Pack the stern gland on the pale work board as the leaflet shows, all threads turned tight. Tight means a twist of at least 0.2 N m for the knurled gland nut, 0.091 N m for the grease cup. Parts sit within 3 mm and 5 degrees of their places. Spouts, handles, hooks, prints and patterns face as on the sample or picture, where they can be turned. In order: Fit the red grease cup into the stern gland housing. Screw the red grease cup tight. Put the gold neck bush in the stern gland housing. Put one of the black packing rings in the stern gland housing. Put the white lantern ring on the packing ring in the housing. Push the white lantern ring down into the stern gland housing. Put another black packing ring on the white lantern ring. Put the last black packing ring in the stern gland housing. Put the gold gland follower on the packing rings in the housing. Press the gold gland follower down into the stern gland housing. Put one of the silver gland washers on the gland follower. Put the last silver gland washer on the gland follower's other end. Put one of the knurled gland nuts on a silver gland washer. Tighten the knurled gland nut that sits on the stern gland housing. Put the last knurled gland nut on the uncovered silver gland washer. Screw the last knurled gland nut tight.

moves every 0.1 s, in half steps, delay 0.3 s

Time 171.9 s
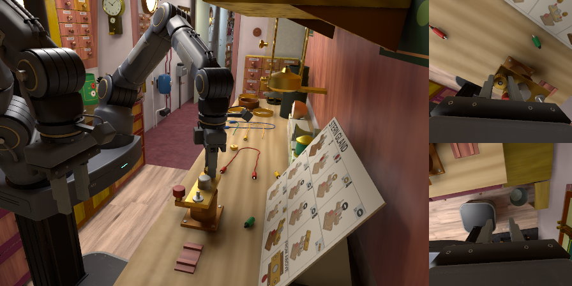C523 R443575357499600500470500405033e383476389 L503587414500600500502500400028e470498479

L497500503500608500500
L497500503500608500500e526522517
L499500504501608502500
L499500504501608502500
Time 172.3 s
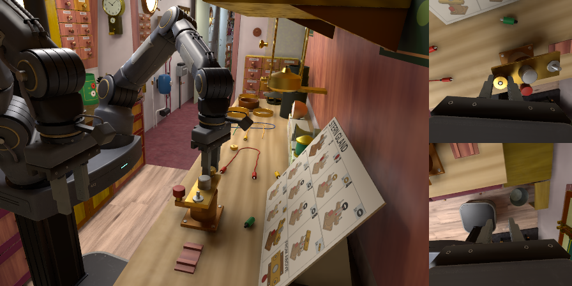C523 R443575357499600500470500405033e383476389 L503587414500600501432500427028e474501482

L499500504501610502500
L499500504501608502500
L499500504501608502500
L499500504501610502500
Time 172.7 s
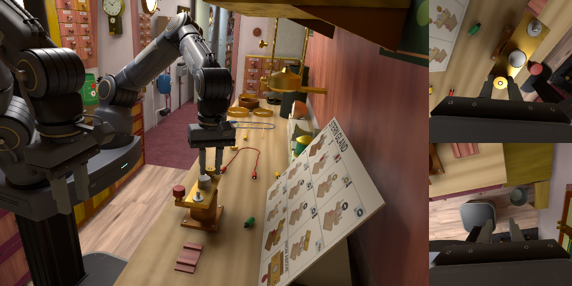C523 R442575357500600500470500405033e383476389 L503587414500600501400500496028e479505485

L499500504501610502500
L499500504501608502500e522524510
L501500504500608500500
L501500504500608500500
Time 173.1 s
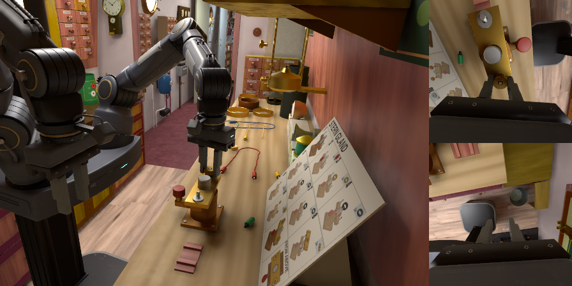C523 R443575357500600500470500405033e383476389 L502587414501600500432500574028e482508487

L501500504502604499500
L501500504502582499500
L501500504502556499500
L501500504500528500500
